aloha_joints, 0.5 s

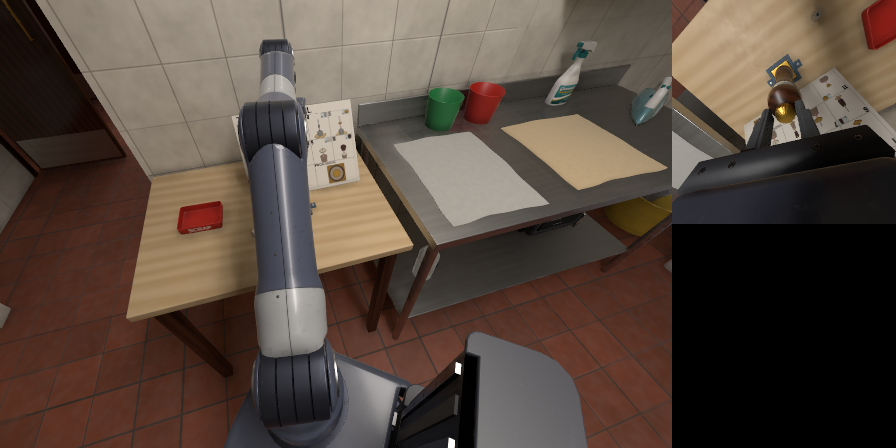R joints 62 56 30 0 94 8, 353 -550 281, 1 0 -100, 94 34 0, 34. Torso joints 522. Camera -32 78 745, 23 -62 -75, -93 -35 0
[1.083, 0.972, 0.516, 0.004, 1.647, 0.138, 0.31, 0.522]

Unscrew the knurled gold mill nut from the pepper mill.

[1.083, 0.973, 0.513, 0.006, 1.649, 1.231, 0.31, 0.522]
